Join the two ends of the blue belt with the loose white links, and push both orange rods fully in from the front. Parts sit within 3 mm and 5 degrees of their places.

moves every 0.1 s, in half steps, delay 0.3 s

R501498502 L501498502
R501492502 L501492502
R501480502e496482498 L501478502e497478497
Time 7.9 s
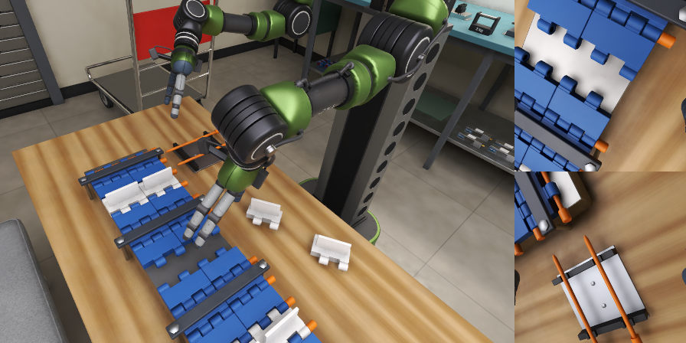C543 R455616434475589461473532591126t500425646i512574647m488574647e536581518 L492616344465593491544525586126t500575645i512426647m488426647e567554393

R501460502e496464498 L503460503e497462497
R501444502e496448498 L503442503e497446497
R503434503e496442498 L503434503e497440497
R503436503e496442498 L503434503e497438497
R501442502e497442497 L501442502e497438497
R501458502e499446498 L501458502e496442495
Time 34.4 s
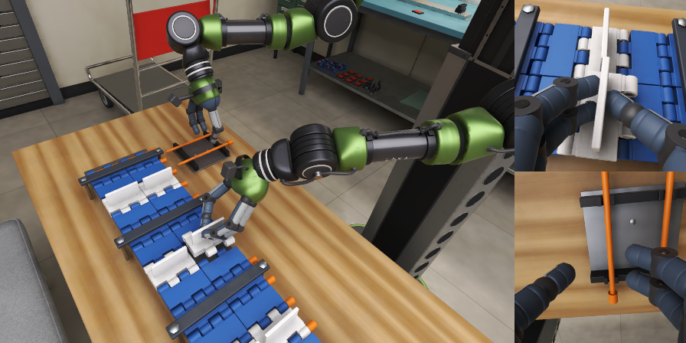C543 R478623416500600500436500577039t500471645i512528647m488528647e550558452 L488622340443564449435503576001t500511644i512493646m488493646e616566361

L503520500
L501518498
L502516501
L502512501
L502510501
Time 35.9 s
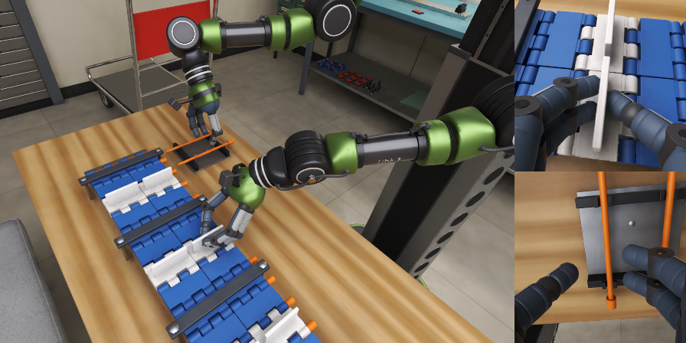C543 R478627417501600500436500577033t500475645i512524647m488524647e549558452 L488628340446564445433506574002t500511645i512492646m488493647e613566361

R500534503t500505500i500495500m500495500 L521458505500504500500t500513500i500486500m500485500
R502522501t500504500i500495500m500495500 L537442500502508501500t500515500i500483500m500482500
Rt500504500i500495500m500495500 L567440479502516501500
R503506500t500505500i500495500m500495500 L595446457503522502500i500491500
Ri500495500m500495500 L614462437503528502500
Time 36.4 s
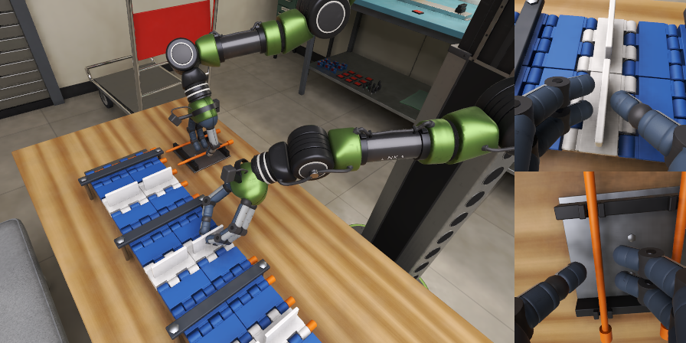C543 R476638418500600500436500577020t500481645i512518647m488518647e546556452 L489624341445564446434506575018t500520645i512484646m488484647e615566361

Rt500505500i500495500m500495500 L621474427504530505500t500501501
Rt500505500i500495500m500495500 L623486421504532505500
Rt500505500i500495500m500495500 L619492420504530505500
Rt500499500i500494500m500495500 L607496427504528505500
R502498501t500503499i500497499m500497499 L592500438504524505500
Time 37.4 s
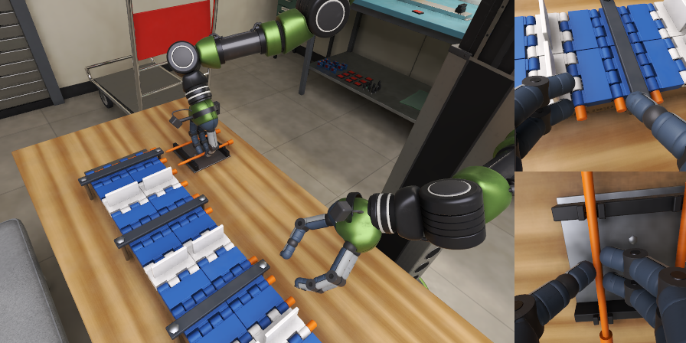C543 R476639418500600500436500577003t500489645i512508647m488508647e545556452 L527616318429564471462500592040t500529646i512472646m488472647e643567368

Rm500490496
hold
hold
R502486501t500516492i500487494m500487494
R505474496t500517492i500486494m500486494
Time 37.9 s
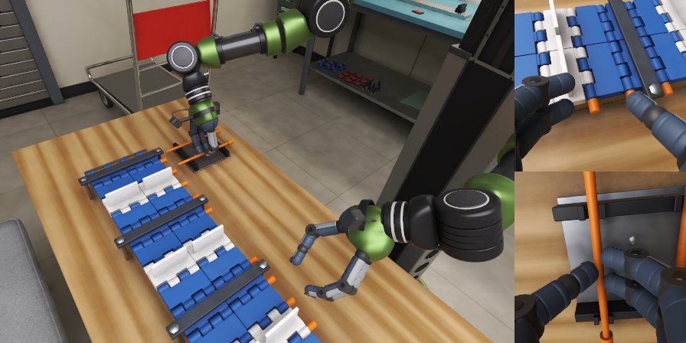C543 R476639418500600500436500577001t500490644i512509646m488508646e545556452 L530616316428564472464500593040t500529646i512472646m488472647e643567369

R520470482
R540474462t500517492
R564482435
R583486415
R594490400500502500500i500485493m500485493
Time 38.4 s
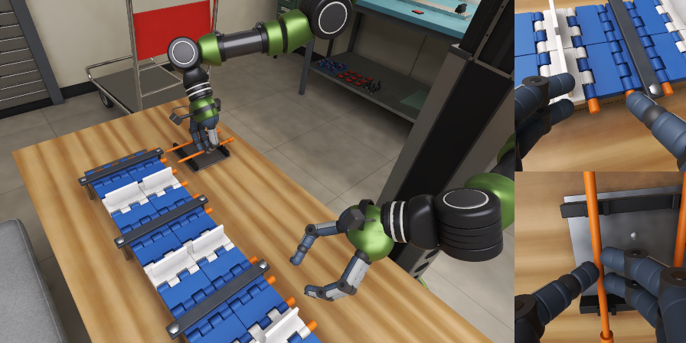C543 R477636418500600500436500577001t500491644i512508646m488508646e547557452 L530616316429564472463500593040t500529646i512472646m488472647e643567369

R599494394
R596496390
R596498387
R588500384
R582500382
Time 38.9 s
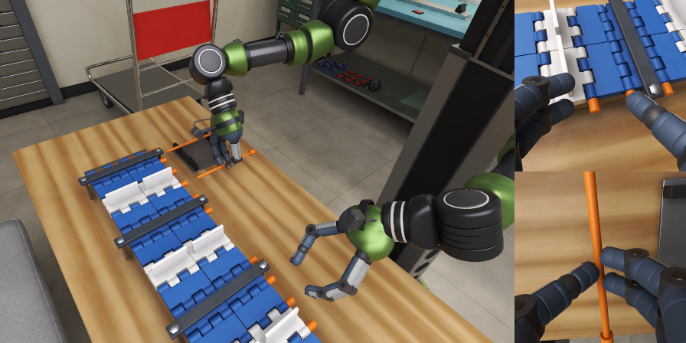C543 R492634402500600500437500577000t500491644i512508646m488508646e559562449 L530616316429564472463500593040t500529646i512472646m488472647e643567369

R565500389
R547500401
R522498422
R504498444
R496498468
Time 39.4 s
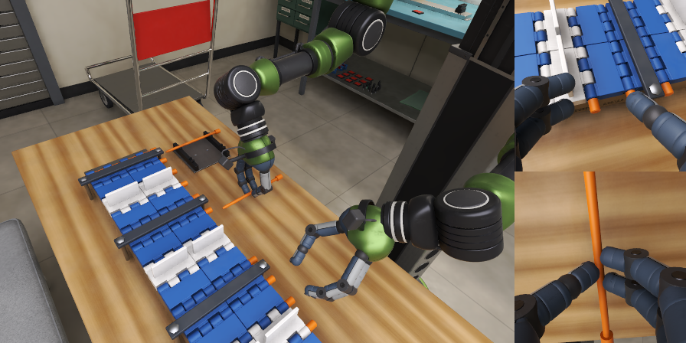C543 R510634377500600501437499578000t500491644i512508646m488508646e565563444 L530616316429564472463500593040t500529646i512472646m488472647e643567369

hold
hold
hold
hold
R496498499
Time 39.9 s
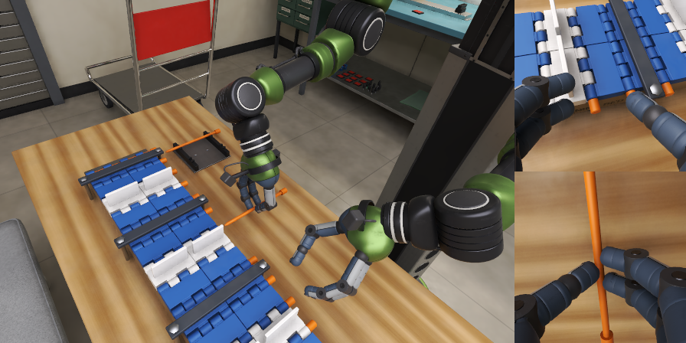C543 R511634367500600500437500578000t500491644i512508646m488508646e562560438 L530616316429564472463500593040t500529646i512472646m488472647e643567369

R491498496
R486496492
R487498491
R485498490
R484496488
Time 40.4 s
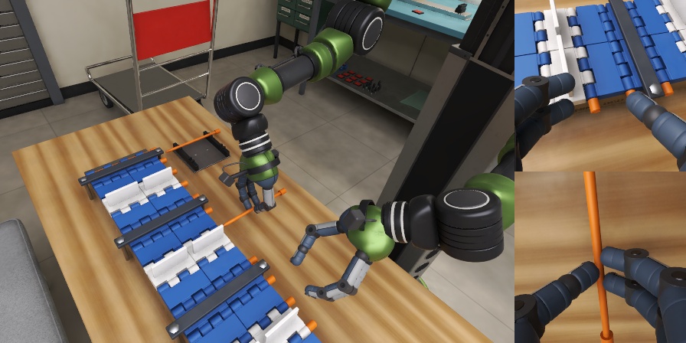C543 R510634366500600500437500577000t500491644i512508646m488508646e562560437 L530616316429564472463500593040t500529646i512472646m488472647e643567369

R482496487
R480496483
R477496481
R474496479
R474496479
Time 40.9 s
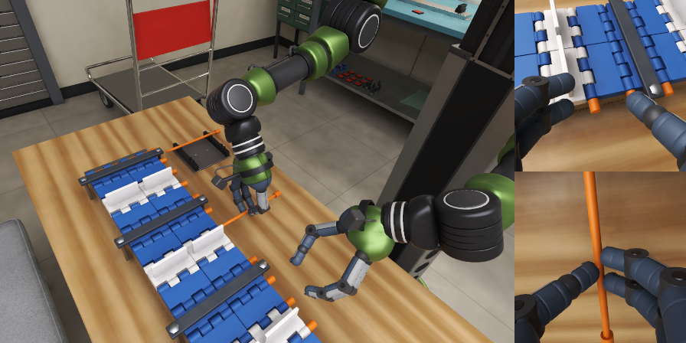C543 R507634364500600500437500577000t500491644i512508646m488508646e558558434 L530616316429564472463500593040t500529646i512472646m488472647e643567369

R476496483
R480496486
hold
hold
hold
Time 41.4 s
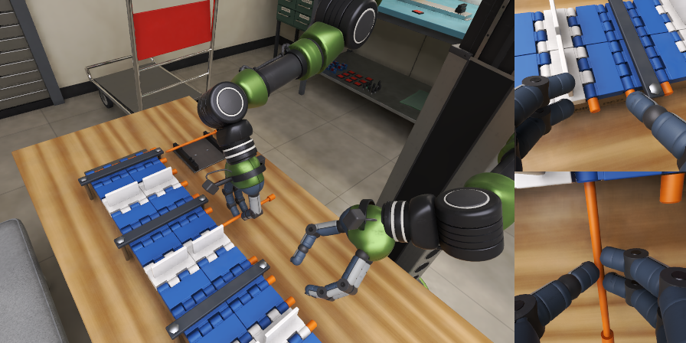C543 R503634361501600500437500577000t500491644i512508646m488508646e553554430 L530616316429564472463500593040t500529646i512472646m488472647e643567369

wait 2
R500498500t500512495i500488495m500488495
R500498503500500500500t500504498i500496498m500496498
Rt500499500i500501500m500501500
R502496504499500502500t500498500i500502500m500502500
R513490509493500510500t500497500i500504500m500504500
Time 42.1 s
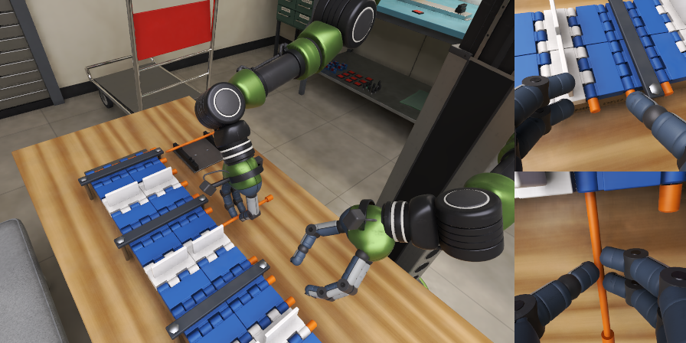C543 R502634361500600500437500577000t500491644i512508646m488508646e552554429 L530616316429564472463500593040t500529646i512472646m488472647e643567369

R528484520486500517500t500497500i500504500m500504500
R545480533479500526500t500494500i500507500m500506500
R555476540474500533500t500496500m500505500
R563478543470500538500
R566480542468500538500t500499500
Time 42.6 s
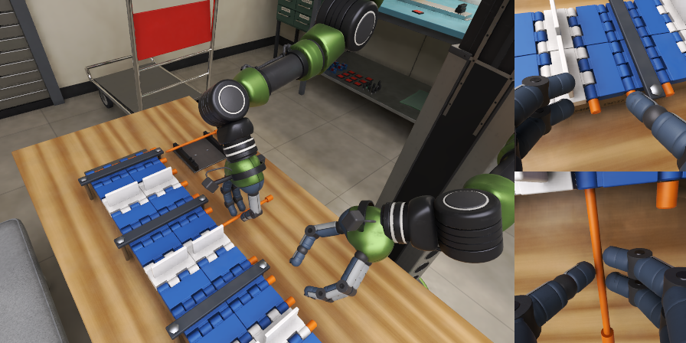C543 R503633361497600498437500577008t500487645i512511646m488512646e557557433 L530617316429564472463500593040t500529646i512472646m488472647e643567369

R567486543468500538500
R567492543468500538500
R567500543468500538500
R567506541468500538500
R564520538468500538500
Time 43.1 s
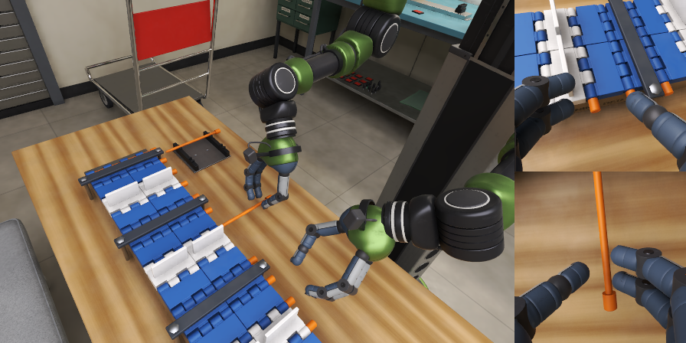C543 R514629369473594478437500577017t500483645i512517646m488517647e580567454 L530616316428564472463500593040t500529646i512472646m488472647e643567369

R555532532468500538500
R539544525472500536500
R521548515475502531500
R500536503484502523500
R484522491
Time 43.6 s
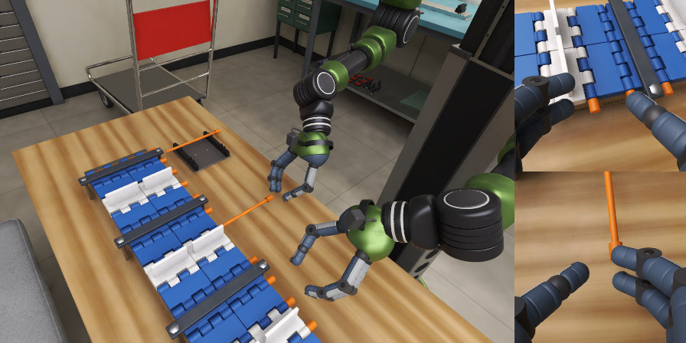C543 R525630375453579461437501577017t500482645i512517647m488517647e599567473 L530616316429564472463500593040t500529646i512472646m488472647e643567369

R467506474
R454500462
R445496453
R436496445
R433496442i500505503
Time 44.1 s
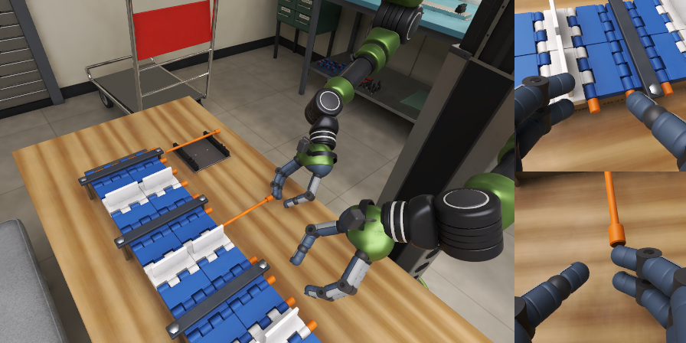C543 R526637376441564452437500578017t500482645i512516646m488517647e601566475 L530616316429564472463500593040t500529646i512472646m488472647e643567369

R432498441i500506503
R428496439i500507504
R429498442i500507504
R429496442i500507504
R432496444i500507504
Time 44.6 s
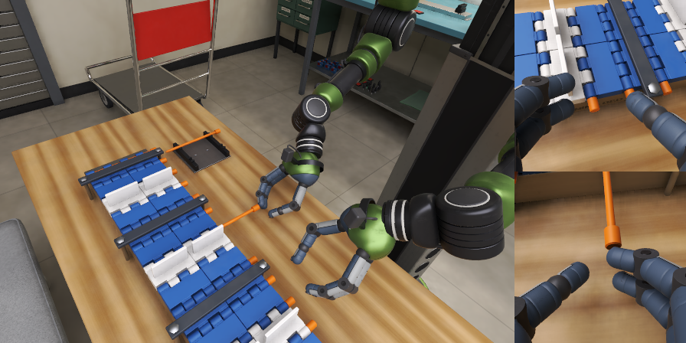C543 R516637367440564452437500578016t500482645i512514644m488517647e593568466 L530616317428564472463500593040t500529646i512472646m488472647e643567369

R439496451
R450496459
R462498470
R474498479i500506503
R482498487
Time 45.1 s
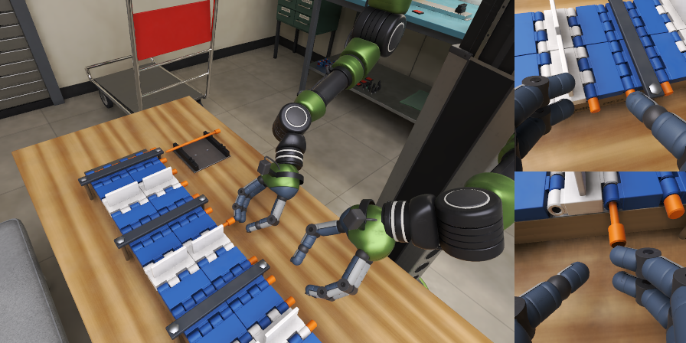C543 R505637357440564452437500578017t500482645i512516646m488517647e582567455 L530616316429564472463500593040t500529646i512472646m488472647e643567369

hold
Ri500507503
hold
hold
R488490513505498493500t500491501i500517503m500508500
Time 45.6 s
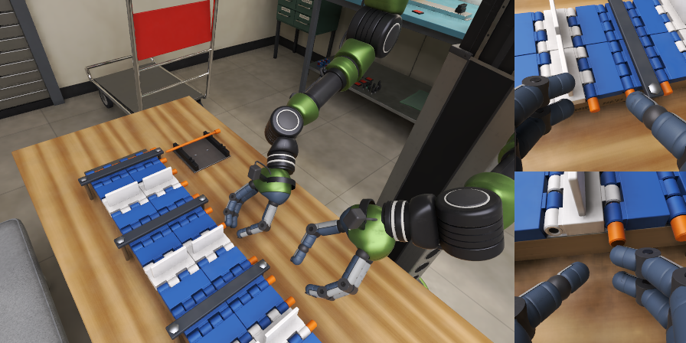C543 R501637354440564452437500578017t500482645i512516646m488517647e578567451 L530616317428564472463500593040t500529646i512472646m488472647e643567369

R487484542509498487500i500519502
R477480580517498480500i500520502
R472482611523498472500t500497500i500505499m500504500
R462482628527500470500i500495498
R453480634528500468500i500492498
R446484636529500467500i500494499
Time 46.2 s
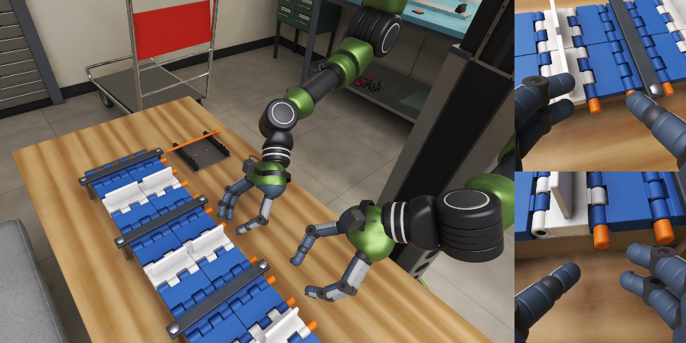C543 R499636359444569454437500578036t500475646i512532649m488523647e579567453 L530616316429564472463500593040t500529646i512472646m488472647e643567369

R440486634529500467500
R437486632529502467500i500498500
R436488631529502467500
R436486631529502467500
R434486630529500467500
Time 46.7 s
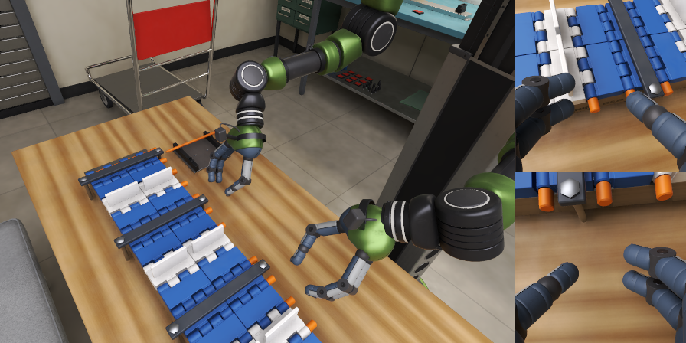C543 R490633384461586467436500577035t500474646i512526647m488525647e575567455 L530616316428564472463500593040t500529646i512472646m488472647e643567369

R434486630529500467500
R433488627528500468500
R440490614527500470500
R447490598521500474500
R461492575517500480500
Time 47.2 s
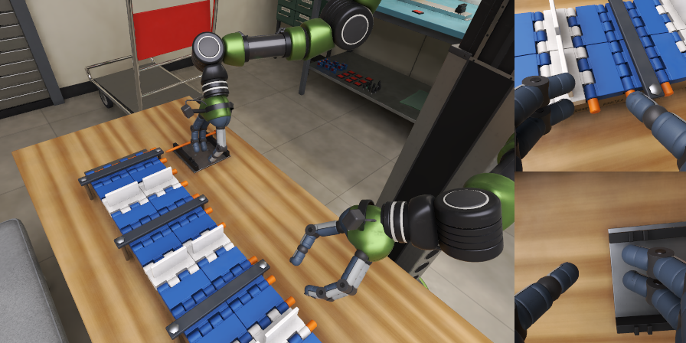C543 R477631410481597484437500577034t500474646i512525647m488525647e559562455 L530616316429564472463500593040t500529646i512472646m488472647e643567369

R472492553512500487500
R485496531509500491500
R493496517
hold
hold
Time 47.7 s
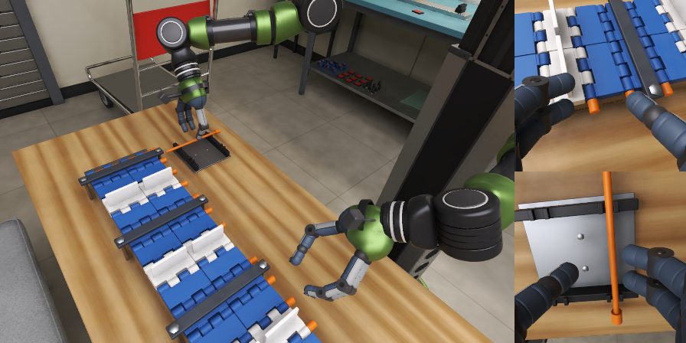C543 R467630429498600498437501577034t500474646i512525647m488525647e541554456 L530616316429564472463500593040t500529646i512472646m488472647e643567369

hold
R503498500
R503500500t500505500i500496500m500496500
R503512500i500495500m500495500
R501526498t500506500i500495500m500495500
R501536498t500506500i500495500m500495500
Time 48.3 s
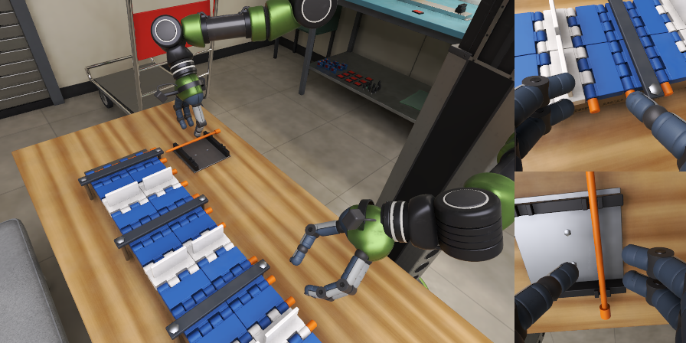C543 R466630431500600500437500577034t500474646i512525647m488525647e538552456 L530616316429564472463500593040t500529646i512472646m488472647e643567369

R503540500t500506500i500495500m500495500
R503536500t500506500i500495500m500495500
R503530500t500506500i500495500m500495500
R503520500t500506500i500495500m500495500
R503512500t500506500i500495500m500495500
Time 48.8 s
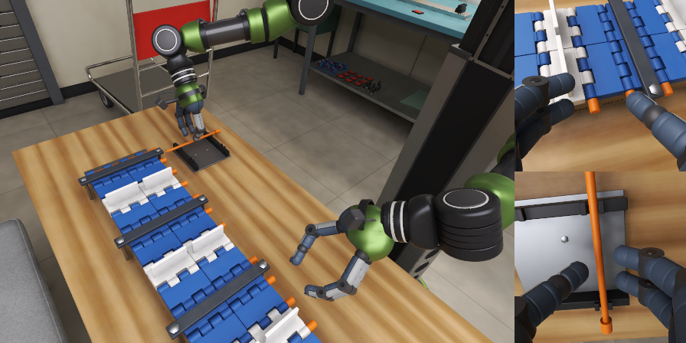C543 R466636431500600500437500577018t500483646i512518647m488518647e536551456 L530616316429564472463500593040t500529646i512472646m488472647e643567369

Rt500506500i500495500m500495500
R502502501t500501500i500495500m500495500
Ri500494500m500495500
Rt500504498i500498499m500498499
Rt500510496i500495498m500496498
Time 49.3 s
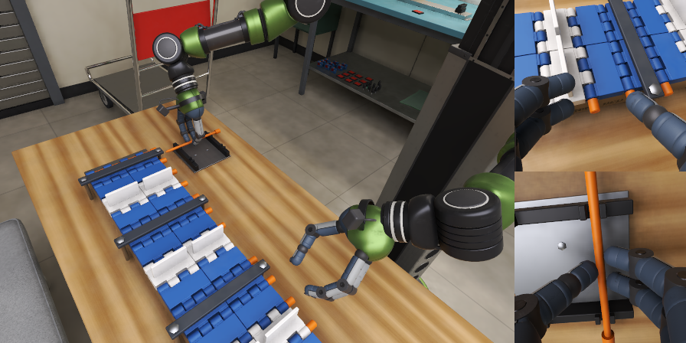C543 R466639430500600500437500577005t500490646i512512647m488512647e534549455 L530616316429564472463500593040t500529646i512472646m488472647e643567369

Rt500515493i500493496m500493496
Rt500515493i500491496m500491496
hold
Rt500513494
hold
R502498501t500515493i500489495m500489495
R502488501t500518491i500486494m500487494
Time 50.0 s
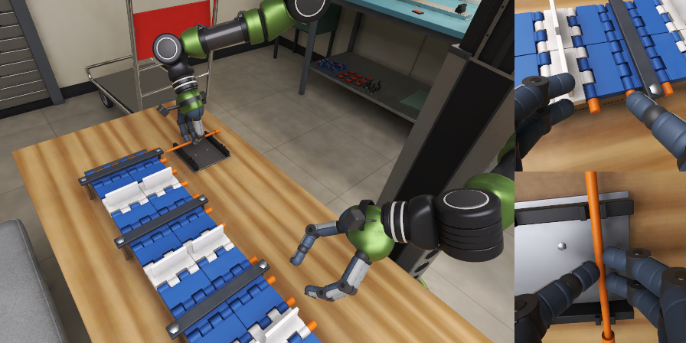C543 R466639430500600500437500577002t500491645i512510647m488510646e534549455 L530616316429564472463500593040t500529646i512472646m488472647e643567369

R506476499t500519491
R519472484m500486494
R537474465i500486493
R562482438
R578486418
R588490405
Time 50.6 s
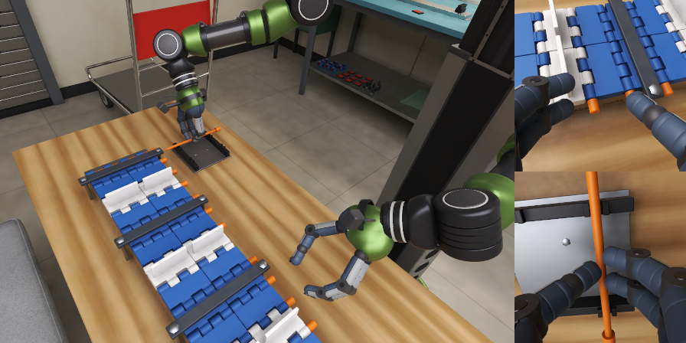C543 R467636429500600500437500577000t500492645i512510647m488510646e536551455 L530616316429564472463500593040t500529646i512472646m488472647e643567369

R591494400
R592496399
R592498399
R591498398
R592498396
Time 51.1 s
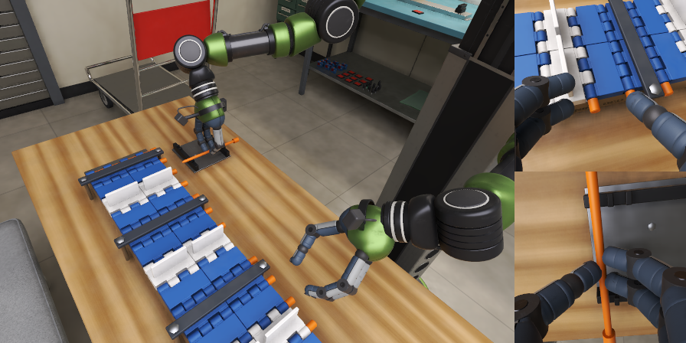C543 R482634413500600500437500577000t500492645i512510646m488510646e551559452 L530616316429564472463500593040t500529646i512472646m488472647e643567369

R590498395
R587498395
R586498394
R583498392
R579500390
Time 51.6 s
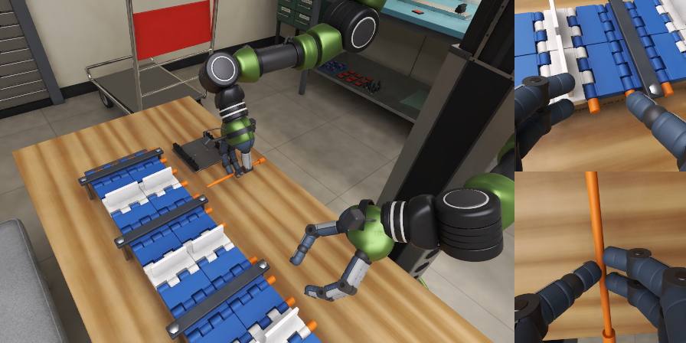C543 R500634392500600501437499577000t500492645i512510646m488510646e562563448 L530616316429564472463500593040t500529646i512472646m488472647e643567369

R575500389
R560500396
R545498407
R522498428
R507498449
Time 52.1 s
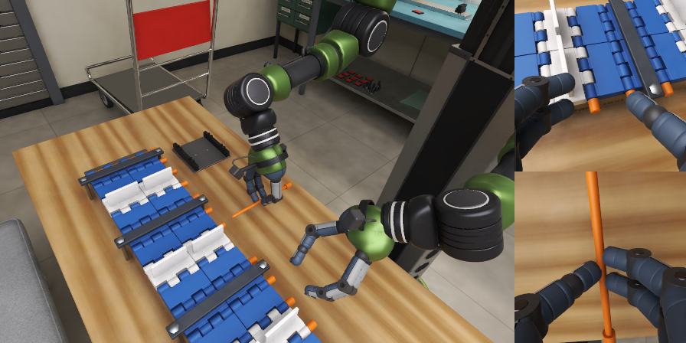C543 R516634370500600501437499577000t500492645i512510646m488510646e567563442 L530616316429564472463500593040t500529646i512472646m488472647e643567369

R499498470
hold
Rt500517492i500485493m500485493
hold
R500498503499500502500
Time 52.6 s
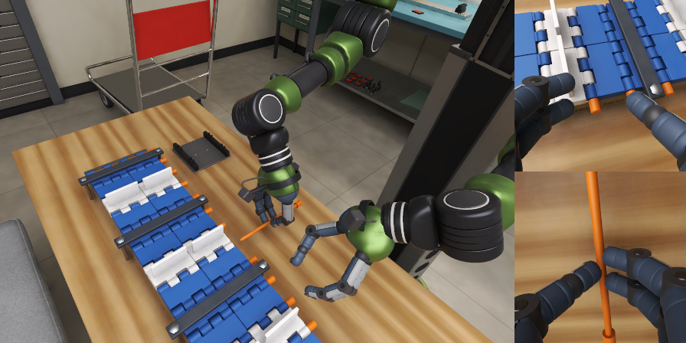C543 R519634358500600500437500577000t500492645i512510646m488510646e564560435 L530616316429564472463500593040t500529646i512472646m488472647e643567369

hold
hold
R498498499501500498500
R495498497502502497500
R492498494
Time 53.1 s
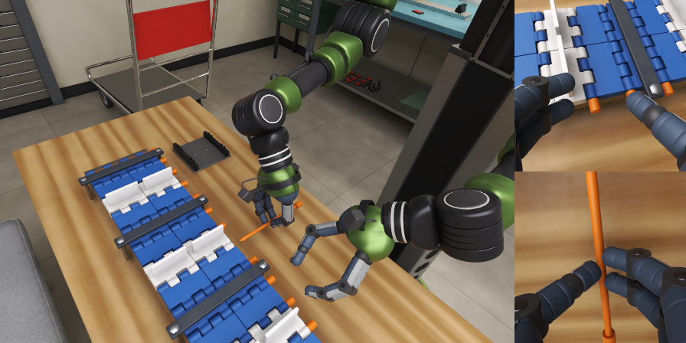C543 R519634357500600500437500577001t500492645i512510646m488510646e564560434 L530616316429564472463500593040t500529646i512472646m488472647e643567369

R490496493502502497500
R490498493
R489498492
R487498491
R484496488
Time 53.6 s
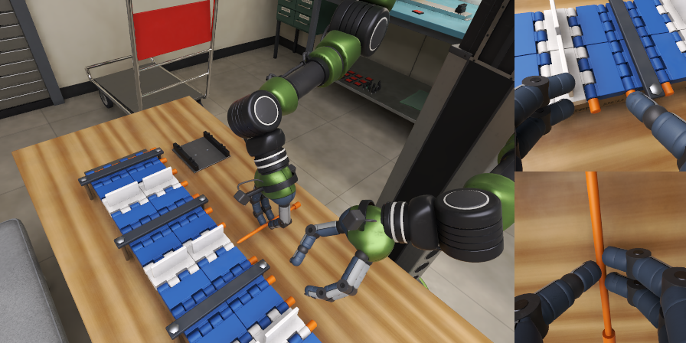C543 R518634356501600501437500578001t500492645i512510646m488510646e562559432 L530616316429564472463500593040t500529646i512472646m488472647e643567369

R482496487
R479496485
R474496479
R467494474
R470496476t500514492i500489495m500490495
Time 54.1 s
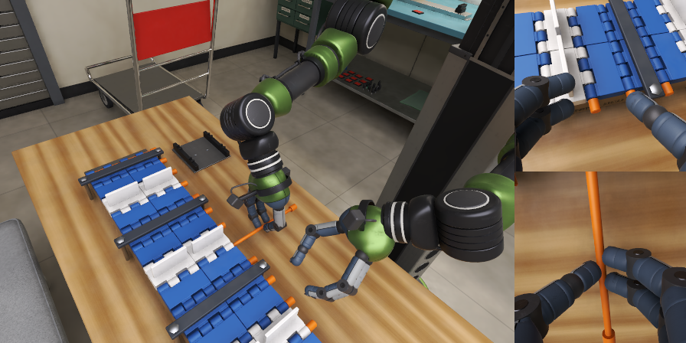C543 R515634354502600502437500578001t500492645i512510646m488510646e559556429 L530616316429564472463500593040t500529646i512472646m488472647e643567369

R480500486t500512493m500491496
hold
R498496499
hold
hold
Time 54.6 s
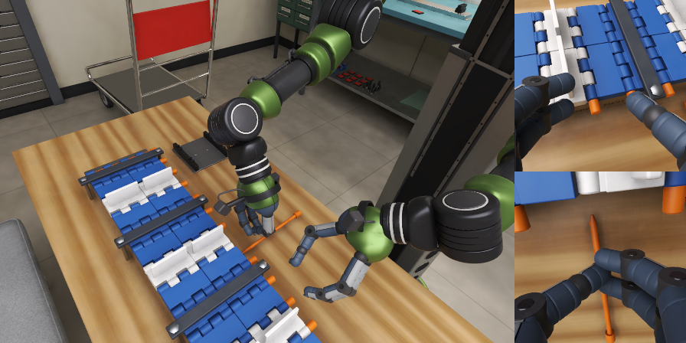C543 R510634350502600502437500578000t500499642i512505644m488505644e554552424 L530617316429564472463500593040t500529646i512472646m488472647e643567369

Rt500511494i500491496
Rt500505498i500496499m500496499
R507498507t500502499i500499500m500499500
R525498523499498502500t500493501i500505501m500506501
R548498539499496502500t500481503i500515502m500515502
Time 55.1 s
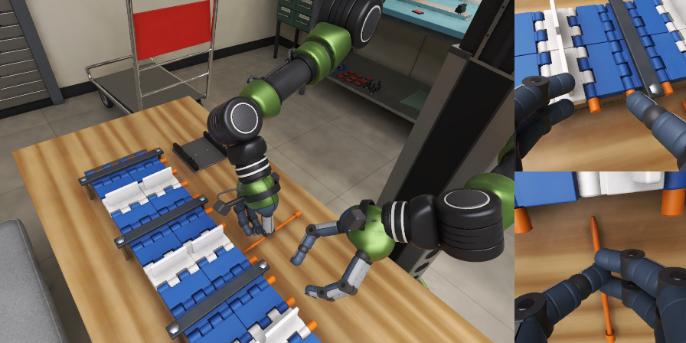C543 R510634350502600501437500578000t500499642i512505644m488505644e553551423 L530616316429564472463500593040t500529646i512472646m488472647e643567369

R563498553498494503500t500476503i500520502m500520502
R568496556t500480502
R558498549499496502500
R543498536
R525500520500498500500t500499500i500501500m500501500
